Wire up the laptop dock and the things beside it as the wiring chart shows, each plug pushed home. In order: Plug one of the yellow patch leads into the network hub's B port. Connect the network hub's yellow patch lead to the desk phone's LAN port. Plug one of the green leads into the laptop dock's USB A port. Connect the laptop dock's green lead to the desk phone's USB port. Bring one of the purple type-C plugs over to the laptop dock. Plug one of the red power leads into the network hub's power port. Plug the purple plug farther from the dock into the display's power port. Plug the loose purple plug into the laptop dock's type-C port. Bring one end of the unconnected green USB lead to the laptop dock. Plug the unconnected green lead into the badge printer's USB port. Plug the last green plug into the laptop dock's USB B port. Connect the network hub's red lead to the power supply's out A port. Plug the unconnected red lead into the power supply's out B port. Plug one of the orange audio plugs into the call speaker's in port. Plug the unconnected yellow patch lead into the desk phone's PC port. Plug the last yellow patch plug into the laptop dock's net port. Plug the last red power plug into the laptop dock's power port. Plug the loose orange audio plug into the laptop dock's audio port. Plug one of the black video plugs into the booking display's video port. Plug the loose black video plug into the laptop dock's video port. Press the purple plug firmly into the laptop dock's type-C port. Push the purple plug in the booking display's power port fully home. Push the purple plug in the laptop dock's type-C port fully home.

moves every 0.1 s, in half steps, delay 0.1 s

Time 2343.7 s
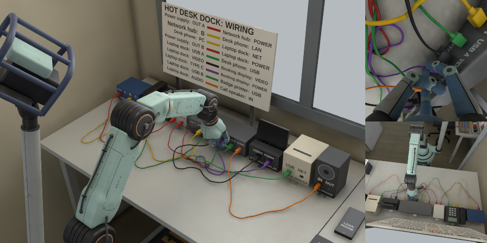C535 R516783605518596521563472573016t500529602i508503647m490504647e450694530

Ri498503500m503503500
Ri498505501m504505500
Ri497507501m505507500
Ri496508501m506508500
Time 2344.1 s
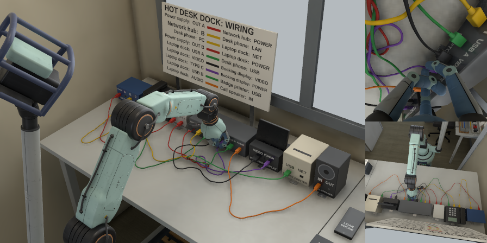C535 R516783605517596521563472573015t500529602i508503647m491503647e451694530

Ri496509500m506509499
hold
R505500504
R506500506
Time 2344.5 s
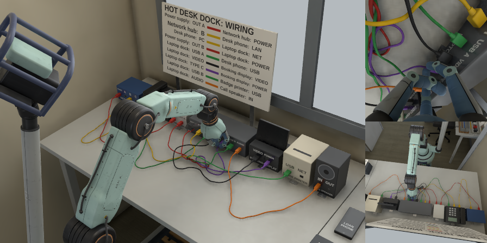C535 R515783605517596521563473573016t500529602i507505647m491505647e451694530

hold
R507500508
Ri499499499m500499500
R507500508
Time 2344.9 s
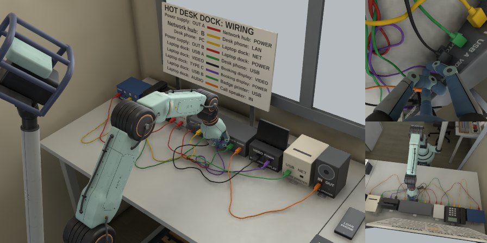C535 R516783605517596521563473573015t500529603i508504647m491505647e451694530

Ri498500499m501501500
Ri497504500m501505501
Ri496507500m502508501
Ri495510500m502512501
hold
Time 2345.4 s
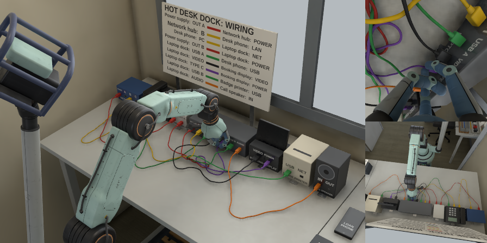C535 R516783606517596521563473573014t500529602i508502646m491502646e451695531

hold
R506500506i499502501m501502501
R508500507i499502501m502503501
R508502507i499504501m502505501
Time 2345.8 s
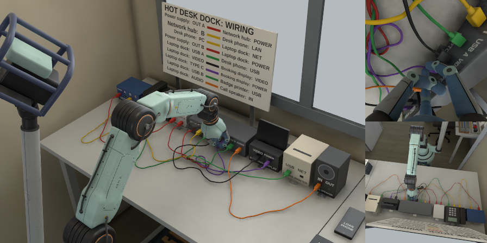C535 R516782605517596521563473573015t500529603i508502646m491503646e451695531

R507502505i498508501m503508501
Ri497511501m503512502
Ri495514501m503515502
hold
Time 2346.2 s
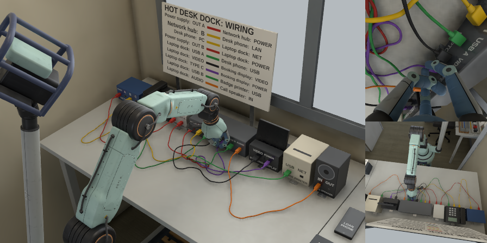C535 R516783605517596521563473573014t500529602i508501647m492502647e451695531

R507500508
hold
Ri498502499m499502499
Ri497503498m499503499
Ri496505498m499506499
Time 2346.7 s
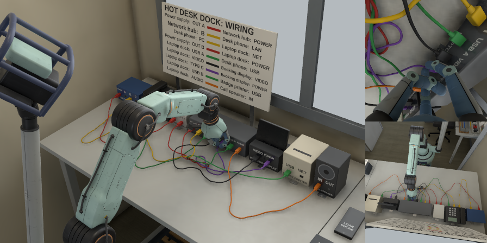C535 R516782606517596521563473573014t500529602i508501646m491502646e451695531

R504500507i496510500m499510501
R501500506i495514501m500514503
R502500508i495517502m502517504
hold
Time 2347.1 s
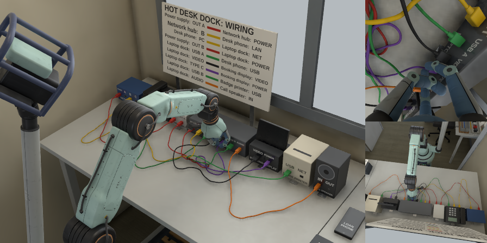C535 R516783606517596521563473573015t500529602i507502645m490503645e451695531

hold
Ri501502501m503502500
Rm504503500
Ri501504502m505504500
Ri500508503m505509501
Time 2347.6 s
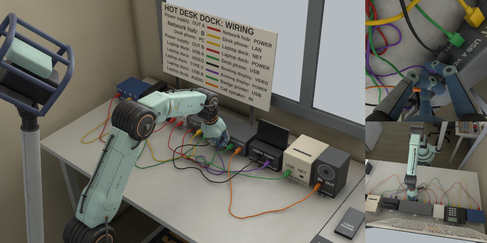C535 R516782606517596521563473573014t500529602i507501646m491501646e451695531

Ri499512503m506514501
R506500506i498515503m506518501
R506498506
R507500508
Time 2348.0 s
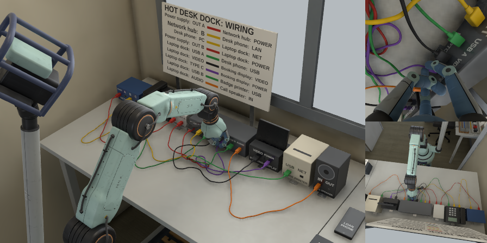C535 R516782606517596521563473573014t500529602i508502647m492502647e451695531

R509502508i498503498m500504499
Ri498503497m500505498
R506504510i497505496m500507498
R504502507i496509498m500511500
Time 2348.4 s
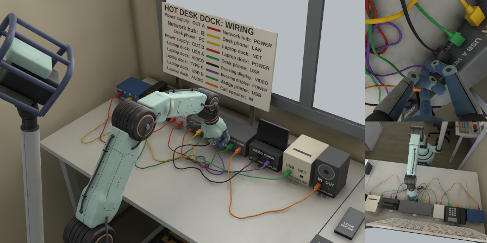C535 R516782606517596521563473573014t500529602i508501645m491501645e451695531

R504498507i495513501m501515503
Ri495516504m503518505
R506498506
hold
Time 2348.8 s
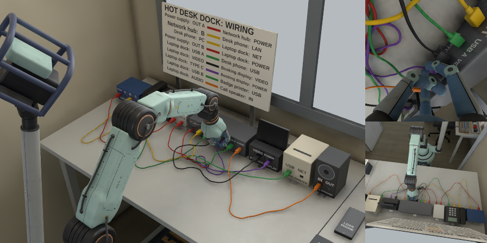C535 R516782606517596521563473573015t500529602i507502645m490503645e451695531

Ri500502501m502502501
Ri500503500m503503500
Ri499504500m503505500
Ri498509500m503510500
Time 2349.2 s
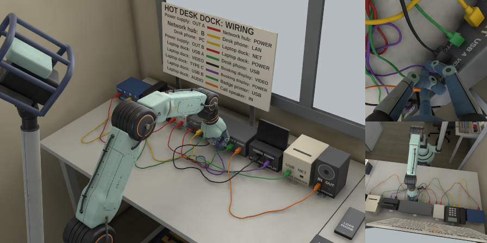C535 R516782606517596521563473573014t500529602i508501646m491501646e451695531

Ri497512501m503514500
Ri496516501m504518501
R507500508
R509500511i499503501m501503501
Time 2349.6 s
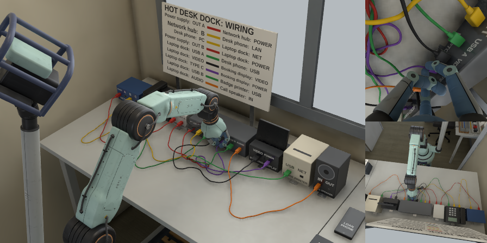C535 R516782606517596521563473573015t500529602i508502646m491503646e451695531

R512500512i499504502m501504502
R512500512i498506502m502507502
R509500511i497512503m503514503
Ri496518503m503520503
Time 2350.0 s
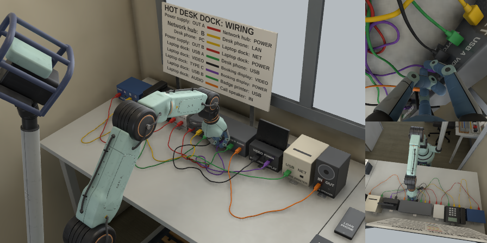C535 R517782607517596521563473573014t500529602i508498646m491499646e452695532

Ri497522503m502523503
R511502510
hold
hold
R507502508
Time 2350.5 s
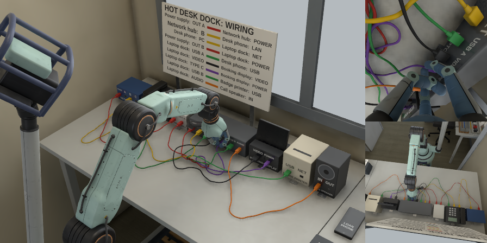C535 R516782606517596521563473573014t500529602i507500647m491501647e452696532

R501502502
R500500500
R500498500
R500496500
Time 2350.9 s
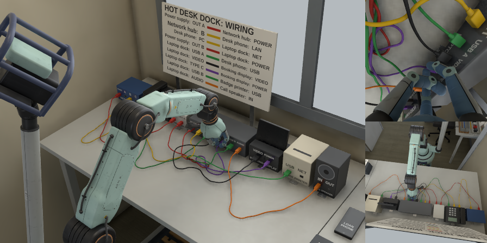C535 R515782605517596521563473573017t500529603i507506648m491507648e451694530

R500494500
R503494501
R504496502i499488495m502488496
Ri501483494m502482492
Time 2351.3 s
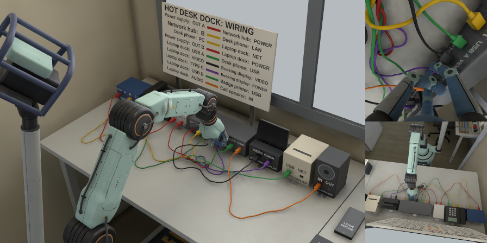C535 R514782604517596521563473573023t500529602i507512649m490512649e450693529

Ri502479492m502479491
Ri499495498m502495497
Ri498506502m501506503
Ri498510503m500510504
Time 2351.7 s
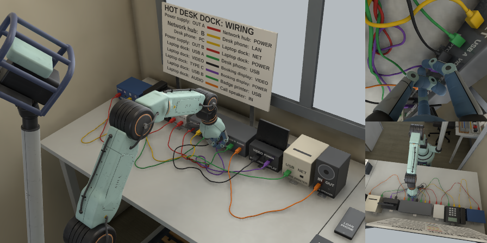C535 R515781604518596521563472573018t500529602i509493643m492494642e450693529

Ri499507502m499507503
Rm499504502
Ri503504501m497504501
Ri509506501m492506501
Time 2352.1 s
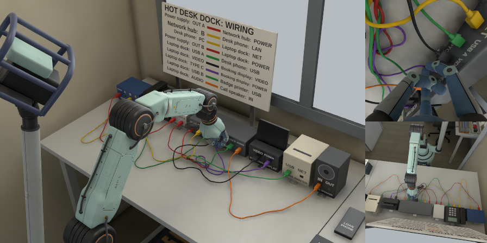C535 R515781604518596522563472573014t500529602i507503646m491503646e450693529

hold
hold
Ri503502500
hold
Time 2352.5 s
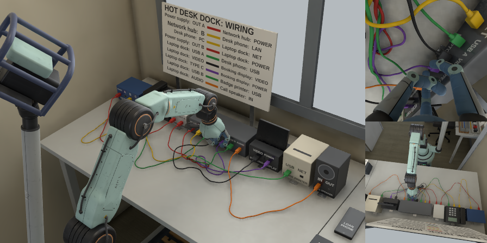C535 R515781604518596522563472573027t500529602i515509647m484509647e450693529

hold
hold
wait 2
R499480498
R497460495498500501500
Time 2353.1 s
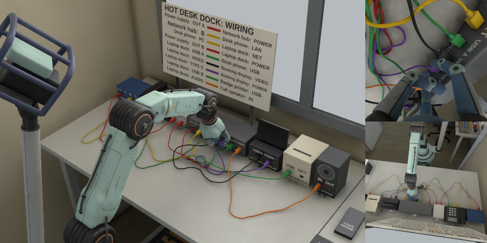C535 R515781604518596521563472573028t500529602i516510647m483509647e450693529

R490448487497500502500
R484444481497500502500
R478440474497500502500
R473442465496500505500
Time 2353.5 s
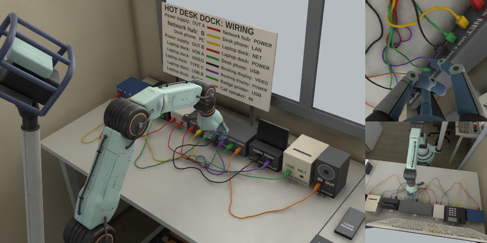C535 R512769601517597520563474573028t500529602i516510647m483509647e447690526

R470450453496500505500
R467456438495500503500
R462462432495500503500
R463460429495500503500
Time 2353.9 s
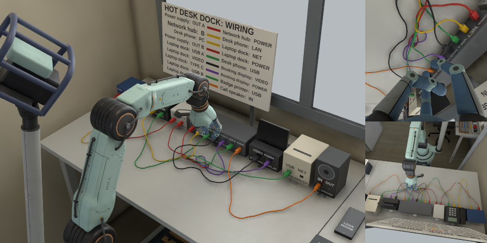C535 R505758590514597517564478574028t500529602i516510647m483509647e440683517

R463460429496500505500
R463460429496500505500
R462462432493500504500
R462462432493500504500
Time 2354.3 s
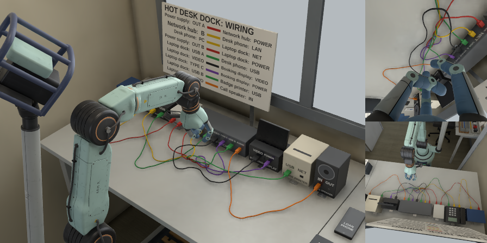C535 R496750574512598515564481574028t500529602i516510647m483509647e429677505

R466462434495500503500
R468464437495500503500
R470468444495500503500
R473472449495500503500
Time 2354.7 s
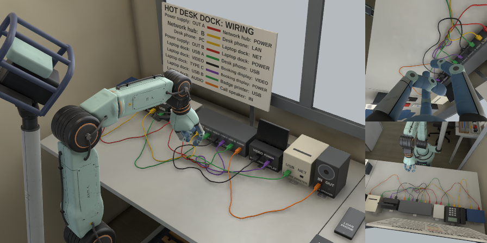C535 R488742560510599512564485575028t500529602i516510647m483509647e419674495

R477476456496500505500
R482480464
R491488480
R496496493
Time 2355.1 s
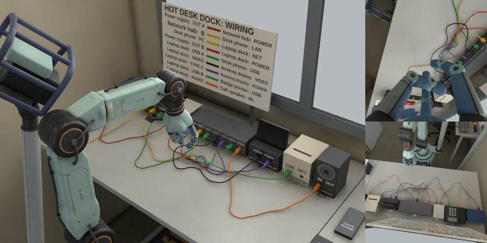C535 R483737551508599510564487575028t500529602i516510647m483509647e412674490

hold
hold
Rt500487521i501500500
Rt500454541i511506500m489506500
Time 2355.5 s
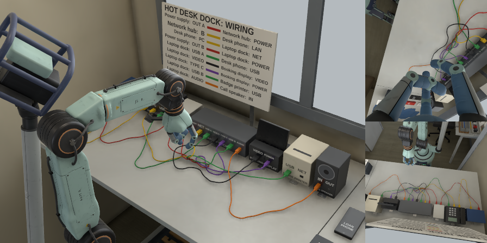C535 R483737551508599510565487575028t500528603i516510647m483509647e411674490

Rt500434539i520511500m481511500
Rt500434521i526515500m475515500
Rt500450505i532519500m469518500
Rt500459501i535520499m464521499
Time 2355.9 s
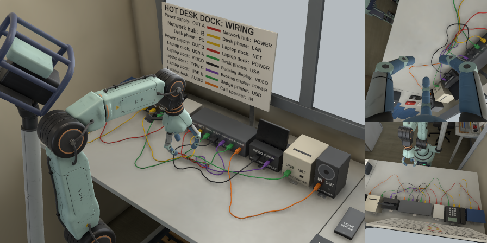C535 R483737551508599510565488575071t500457647i538522647m463522648e411674490

Rt500468499i527516499m472516499
Rt500480498
Rt500493499m494504499
Rt500498500i502501500
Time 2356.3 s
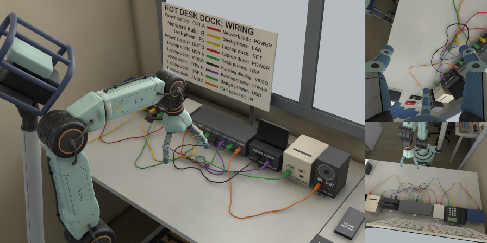C535 R483737551508599510565488575142t500419647i570541647m430540647e411674490

hold
hold
hold
hold
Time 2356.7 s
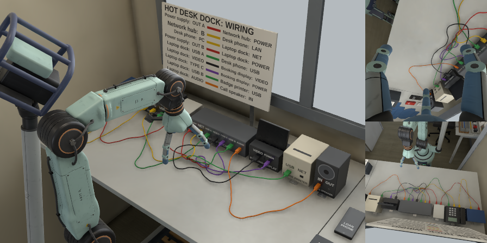C535 R483737551508599510565488575142t500418647i571541647m429541647e411674490

hold
hold
hold
hold
